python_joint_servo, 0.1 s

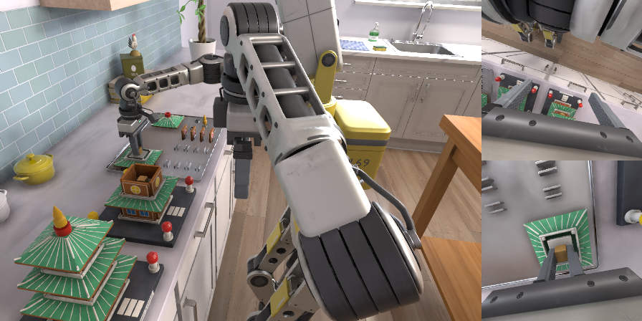R joints 91 33 -96 72 -87 85 -135, 547 -209 966, 0 0 -100, 13 99 0, 21. L joints 156 70 -98 128 -35 115 -110, 200 259 1233, 0 0 -100, 0 100 0, 110. Torso joints 439. Base. Camera 206 669 1516, -1 -84 -55, -100 -2 4
right.servo_j([1.596, 0.583, -1.679, 1.251, -1.520, 1.490, -2.351])
right.gripper.move(0.021)
left.servo_j([2.727, 1.213, -1.712, 2.236, -0.613, 2.008, -1.917])
left.gripper.move(0.110)
torso.move(0.439)
base.move(0.000, 0.000, 0.000)

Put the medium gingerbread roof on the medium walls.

right.servo_j([1.643, 0.581, -1.659, 1.261, -1.498, 1.544, -2.340])
right.gripper.move(0.019)
left.servo_j([2.728, 1.215, -1.712, 2.237, -0.613, 2.008, -1.917])
